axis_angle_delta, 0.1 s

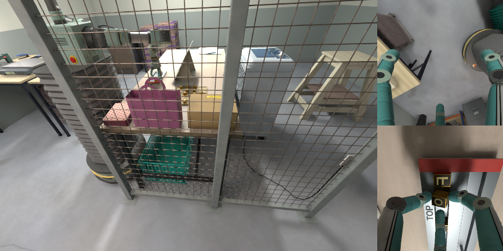R 405 -375 35, 0 0 -100, 46 89 0, 34, tips 0 -25 147, 22 12 147, -22 13 147. L 467 414 270, 0 0 -100, 0 -100 0, 142, tips 0 82 147, 71 -41 147, -71 -41 147. Base. Camera -905 -906 579, 76 16 -63, 17 -98 -5

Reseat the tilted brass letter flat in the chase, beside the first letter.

right position: 0.0 0.0 0.0; gripper: 1.9; thumb: 0.0 0.4 0.0; index: -0.7 -0.4 0.0; middle: 1.0 -0.6 0.0
left position: 0.0 0.0 0.0
